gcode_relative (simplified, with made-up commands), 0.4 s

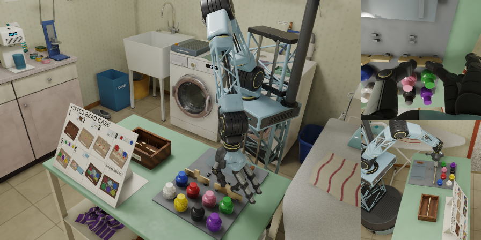R 503 421 886, -1 4 -100, -38 92 4, 19, tips 0 -22 175, 30 112 167, 0 20 178, -30 112 167. Camera 1099 1035 1670, -45 -74 -51, -86 51 1

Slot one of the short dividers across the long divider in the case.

G91 G1 X0.7 Y-0.4 Z20.2 A0.0 B0.0 C0.0 S4.7
M100 (thumb) 0.0 1.2 -0.2
M100 (index) 0.0 -9.5 5.9
M100 (ring) 0.0 -9.8 6.1
